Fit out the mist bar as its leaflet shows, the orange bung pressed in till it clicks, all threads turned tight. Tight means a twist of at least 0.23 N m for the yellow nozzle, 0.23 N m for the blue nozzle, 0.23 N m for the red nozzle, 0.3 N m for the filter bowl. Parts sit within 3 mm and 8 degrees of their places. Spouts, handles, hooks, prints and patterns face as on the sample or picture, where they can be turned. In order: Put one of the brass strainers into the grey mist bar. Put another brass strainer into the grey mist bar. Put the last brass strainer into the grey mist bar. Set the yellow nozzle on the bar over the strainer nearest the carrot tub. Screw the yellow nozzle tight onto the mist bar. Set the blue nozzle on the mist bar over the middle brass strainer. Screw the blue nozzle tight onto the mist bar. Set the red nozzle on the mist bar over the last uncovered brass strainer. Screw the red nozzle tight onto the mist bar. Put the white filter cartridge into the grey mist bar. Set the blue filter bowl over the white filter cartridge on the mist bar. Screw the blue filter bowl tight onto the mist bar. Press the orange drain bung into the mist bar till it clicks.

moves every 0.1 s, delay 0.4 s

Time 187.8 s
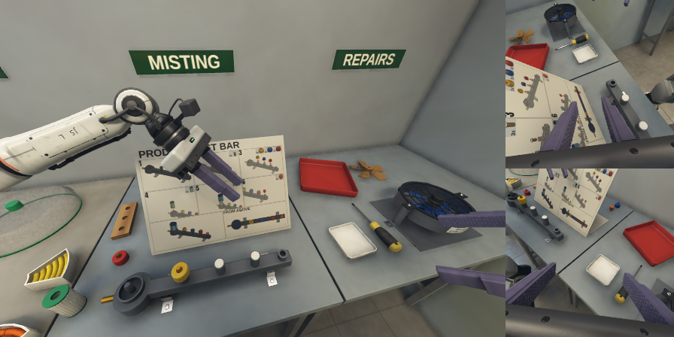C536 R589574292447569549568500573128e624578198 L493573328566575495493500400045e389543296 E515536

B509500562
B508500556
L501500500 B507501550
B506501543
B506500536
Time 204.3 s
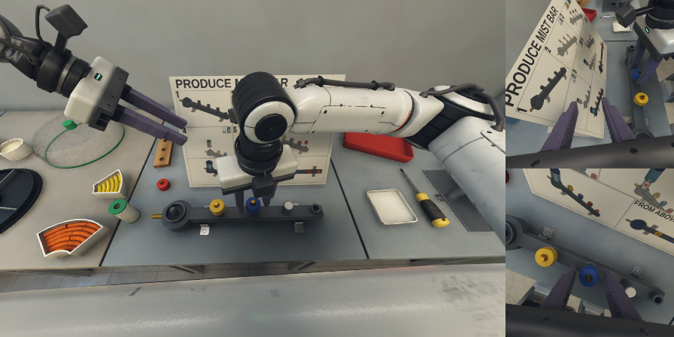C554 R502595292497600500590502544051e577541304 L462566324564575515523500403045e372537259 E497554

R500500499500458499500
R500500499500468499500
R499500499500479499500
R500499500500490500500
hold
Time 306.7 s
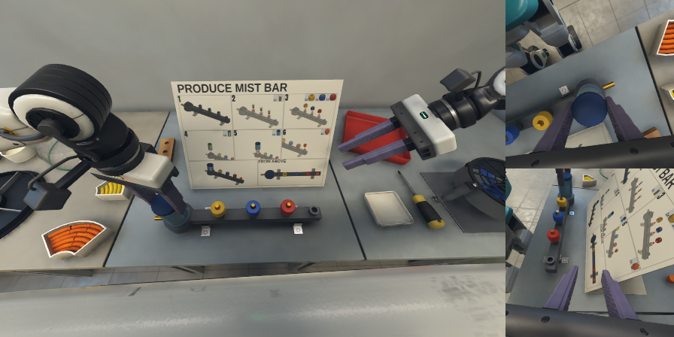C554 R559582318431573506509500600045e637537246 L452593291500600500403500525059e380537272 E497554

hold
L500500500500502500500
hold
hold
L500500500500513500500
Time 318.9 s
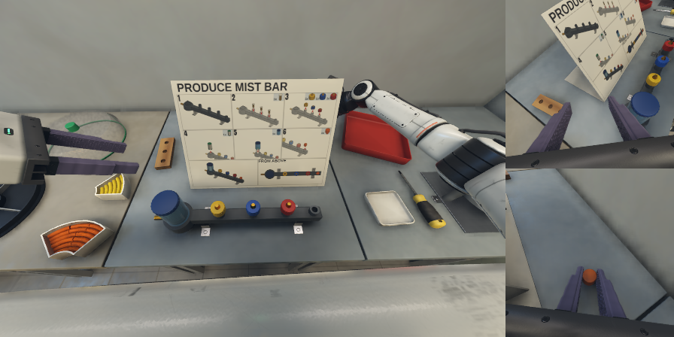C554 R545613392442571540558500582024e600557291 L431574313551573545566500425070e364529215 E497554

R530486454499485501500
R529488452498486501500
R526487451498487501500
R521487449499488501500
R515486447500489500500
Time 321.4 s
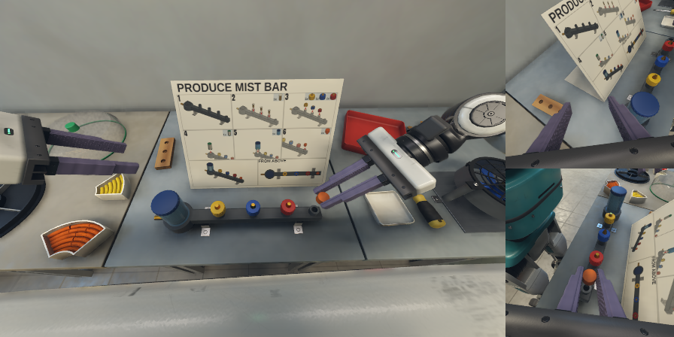C554 R540587291431571485478500598024e637539246 L431574313551573545566500425070e364529215 E497554

R501521500500509500500
R501519500500504500500
R500514500500498500500
R500510500500495500500
R500507499500494500500
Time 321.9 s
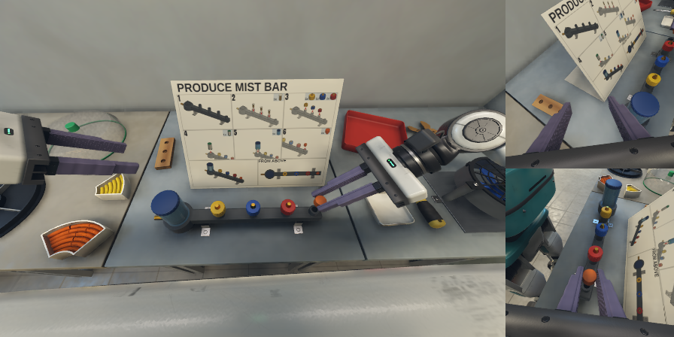C554 R540593291430571490486500599024e637538243 L431574313551573545566500425070e364529215 E497554

R500505499500494500500
R500505500500495499500
R501505500500497499500
hold
hold
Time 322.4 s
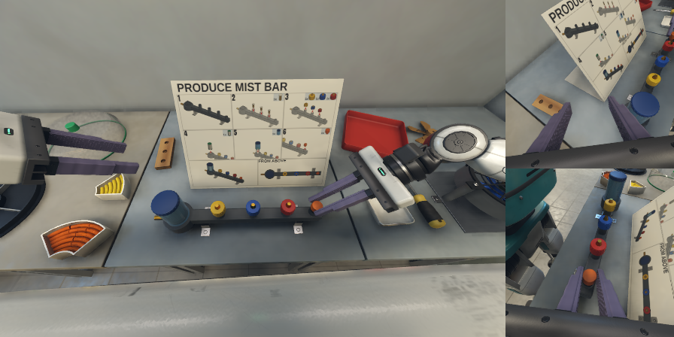C554 R540599291430570487482500598024e637540244 L431574313551573545566500425070e364529215 E497554

R501507500
R502510500
R502511501
R502513501
R503516501
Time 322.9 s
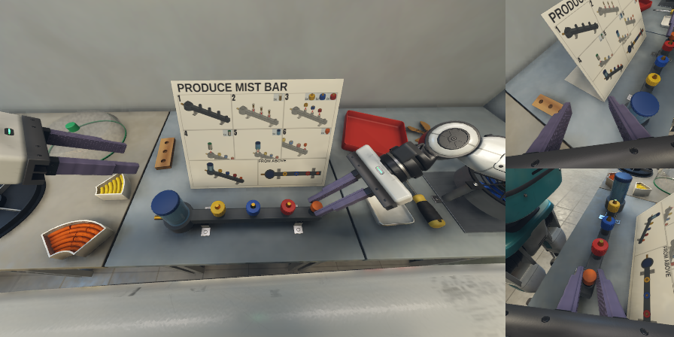C554 R540599291430570484478500598024e636542247 L431574313551573545566500425070e364529215 E497554

R504519501
R504521501
R505520501
hold
hold
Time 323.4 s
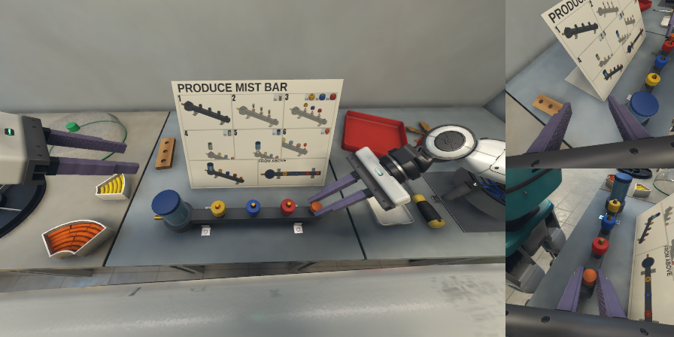C554 R540601292429569484478499597024e637542247 L431574313551573545566500425070e364529215 E497554

hold
R503514501
R502509501
R501504500
R500500500
R500499500
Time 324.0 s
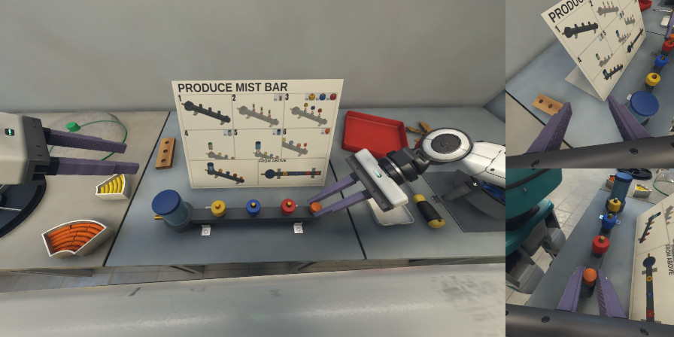C554 R540602292428568484477499597024e637543247 L431574313551573545566500425070e364529215 E497554

R500498500
hold
hold
R500498500500500500512 L500500500
hold
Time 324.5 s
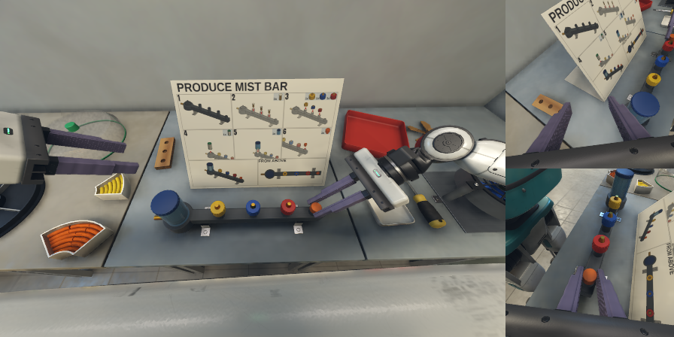C554 R540602291431571484478500598024e636543246 L431574313551573545566500425070e364529215 E497554

hold
hold
hold
hold
hold
R500494500
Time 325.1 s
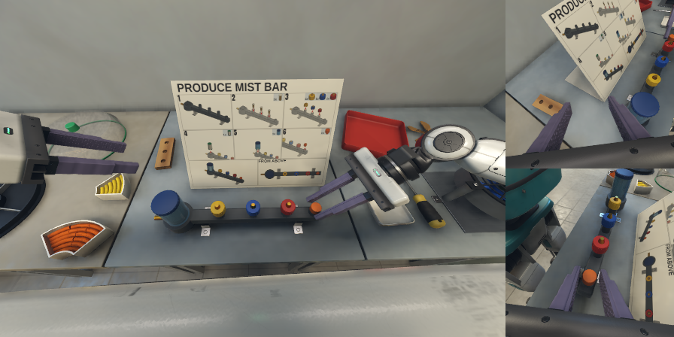C554 R540601291431571484478500598036e636543247 L431574313551573545566500425070e364529215 E497554

R501486500500500500509
R503473501
R505463501500500500527
R508458502
R511459502500500500519
R509469502
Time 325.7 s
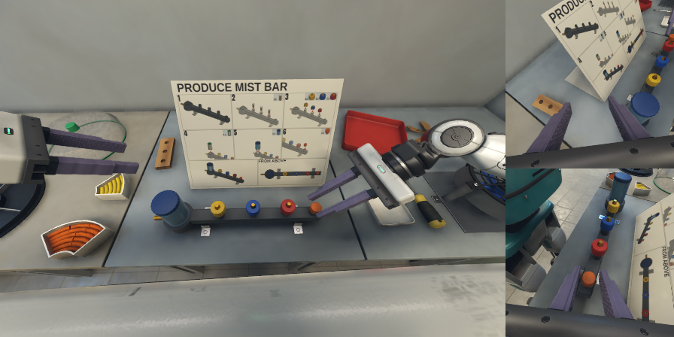C554 R540597291431571484478500598036e636542246 L431574313551573545566500425070e364529215 E497554

R506482502
R503492501
hold
hold
hold
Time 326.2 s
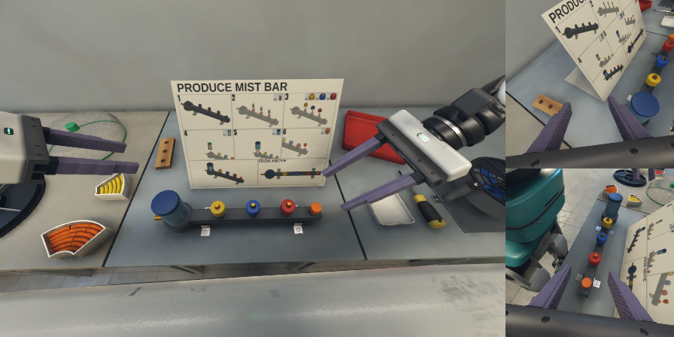C554 R545577292431571485478500598070e637536244 L431574313551573545566500425070e364529215 E497554

hold
hold
hold
hold
hold
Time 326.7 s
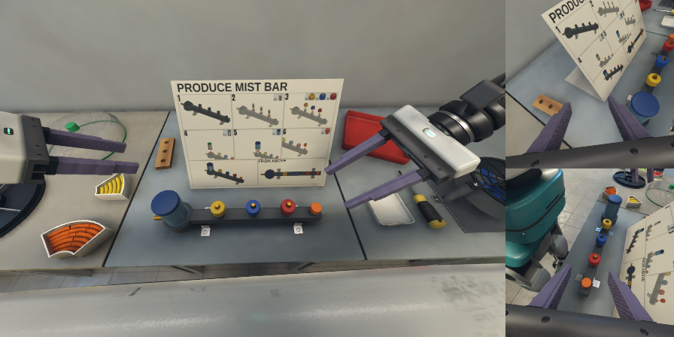C554 R545576292431571485478500598070e637536244 L431574313551573545566500425070e364529215 E497554

hold
hold
hold
hold
hold
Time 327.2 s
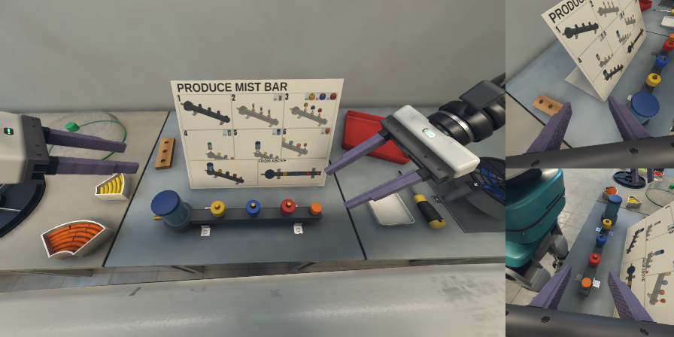C554 R545576292431571485478500598070e637536244 L431574313551573545566500425070e364529215 E497554

done
